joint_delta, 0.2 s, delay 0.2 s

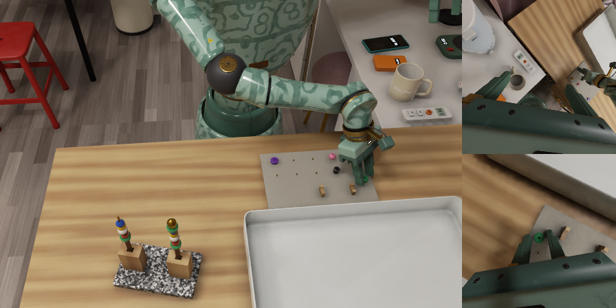R joints 79 -10 -87 58 75 -81 -113, 572 132 25, 35 17 -92, 46 -89 1, 32. L joints -24 71 72 140 139 -129 -75, 338 412 280, 43 -3 -90, 38 -90 22, 110. Torso joints 266. Base. Camera 1078 -372 874, -61 19 -77, 30 95 0

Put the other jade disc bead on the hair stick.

R500499501497501500498468 B500500500
